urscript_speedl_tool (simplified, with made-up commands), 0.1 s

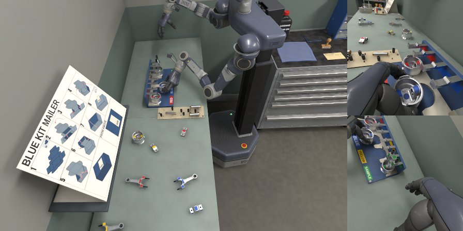R -113 832 1475, 22 97 14, -81 26 -53, 96, tips 15 -12 123, 21 106 124, 4 106 125, -13 107 122, -28 104 102. L -157 1021 1114, -67 74 1, 2 0 100, 61, tips 15 -8 125, 24 -84 125, 6 -85 125, -10 -43 56, -22 -42 51. Base. Camera 1074, -7 77 64, 100 9 0

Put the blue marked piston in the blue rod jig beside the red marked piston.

right: speedl(in_tool([0.000, 0.000, 0.000, 0.00, 0.00, 0.00]), a=5)
right: rq_move(0)
right: set_thumb([0.000, 0.000, 0.000])
right: set_index([0.000, 0.000, 0.000])
right: set_middle([0.000, 0.000, 0.000])
right: set_ring([0.000, 0.000, 0.000])
right: set_little([0.000, 0.000, 0.000])
left: speedl(in_tool([0.000, 0.000, 0.000, 0.00, 0.00, 0.00]), a=5)
left: rq_move(131)
left: set_thumb([0.000, 0.000, 0.000])
left: set_index([0.000, 0.000, 0.000])
left: set_middle([0.000, 0.000, 0.000])
left: set_ring([0.000, 0.000, 0.000])
left: set_little([0.000, 0.000, 0.000])
set_base([0.000, 0.000, 0.00])
